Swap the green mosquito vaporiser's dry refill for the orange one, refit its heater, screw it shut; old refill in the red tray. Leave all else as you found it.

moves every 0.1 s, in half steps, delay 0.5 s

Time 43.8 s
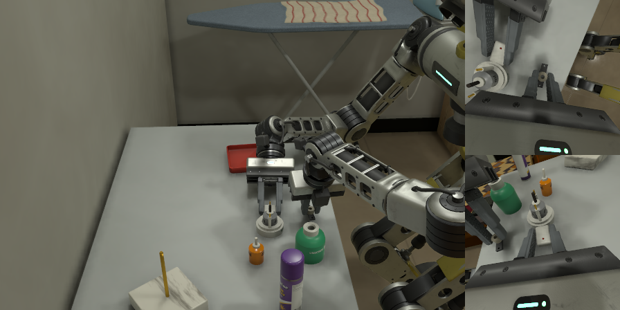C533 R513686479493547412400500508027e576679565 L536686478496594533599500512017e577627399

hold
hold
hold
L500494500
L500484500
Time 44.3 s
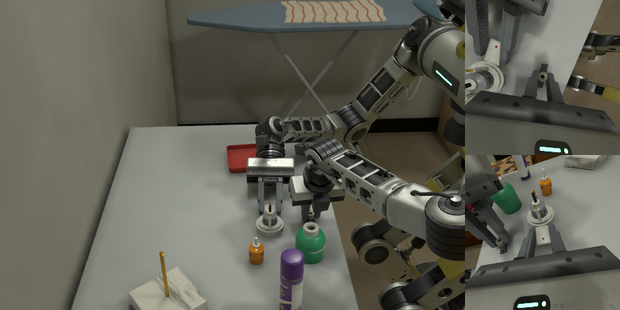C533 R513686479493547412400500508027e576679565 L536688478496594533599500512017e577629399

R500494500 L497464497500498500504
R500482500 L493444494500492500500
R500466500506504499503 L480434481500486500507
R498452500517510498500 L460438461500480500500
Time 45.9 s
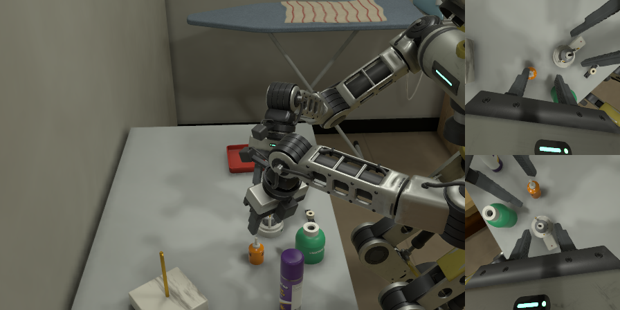C533 R512670471484589458407500536048e556658549 L507670449481594529584500555051e580620396

hold
L500500500500498500500
hold
hold
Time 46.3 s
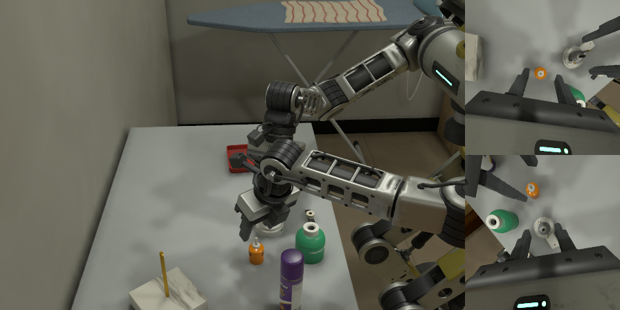C533 R512668468486594468409500541048e553649542 L504670446481594528583499556051e578620397

hold
R500514500500500500497e498500508 L500514500500500500495
R499530498500500500496e496502516 L498530500500500500493
R498546500 L498548500
R498556500 L500556500
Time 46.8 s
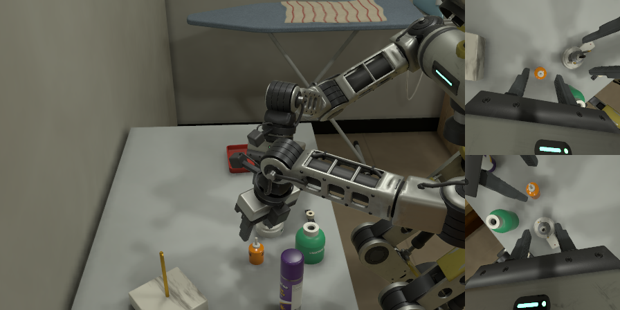C533 R512668468486593467409501541048e553649542 L504670446481594528582500557051e579620397

R500548500 L500550500
R500532500 L500534500
R500514500 L500514500
R502506500
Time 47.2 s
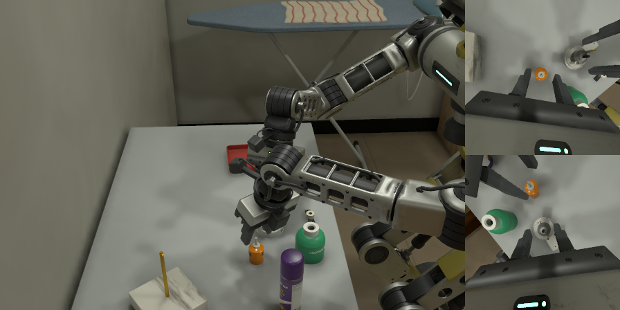C533 R512673468486593467409500541044e553649544 L504674446481594528582500557044e579622397

L500500498
R500500500
hold
R500500500500500500482 L500500502500500500483
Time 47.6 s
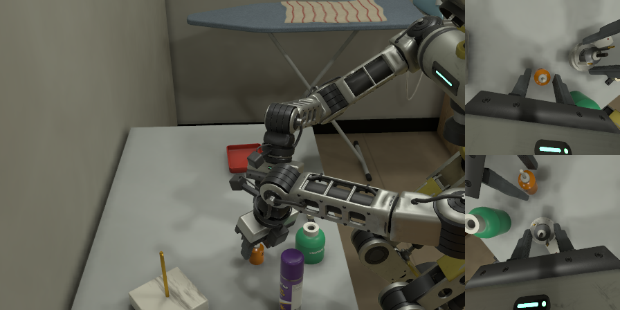C533 R512681468486593467409501541044e554653545 L504683446481594528582500557044e578626397

R500500500
L500500500
hold
hold
hold
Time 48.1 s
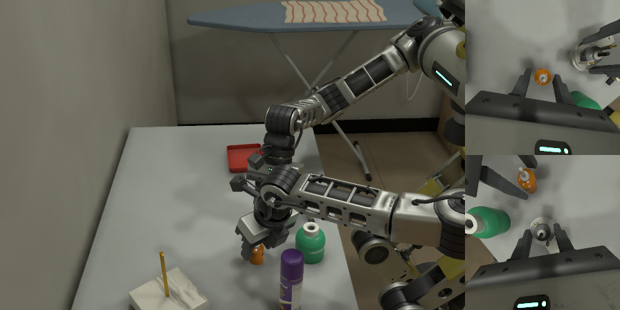C533 R512682468486593467409501541044e554653545 L504683446481594528582500557044e579626397

R500488500
R500472500 L500498500
R500448500 L500490500
R500434500 L500476500
R500434502 L501454502500504500500
R498444508500502500500 L502436507500510500500
